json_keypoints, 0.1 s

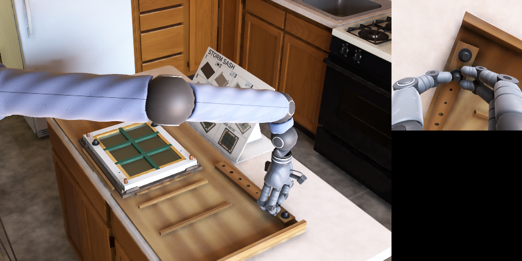R 884 -613 34, 0 0 -100, -96 -29 0, 17, tips 0 -22 158, 15 18 160, -15 18 160. Base. Camera -60 -1521 1150, 48 69 -54, 82 -57 1
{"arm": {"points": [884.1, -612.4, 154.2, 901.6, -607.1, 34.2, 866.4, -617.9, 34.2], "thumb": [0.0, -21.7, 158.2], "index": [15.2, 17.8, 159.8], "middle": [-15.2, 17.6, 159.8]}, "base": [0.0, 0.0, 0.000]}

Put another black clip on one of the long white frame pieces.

{"arm": {"points": [880.0, -607.8, 179.5, 890.4, -604.6, 59.5, 869.4, -611.1, 59.5], "thumb": [0.0, -15.7, 155.1], "index": [15.2, 12.8, 157.7], "middle": [-15.2, 12.6, 157.7]}}
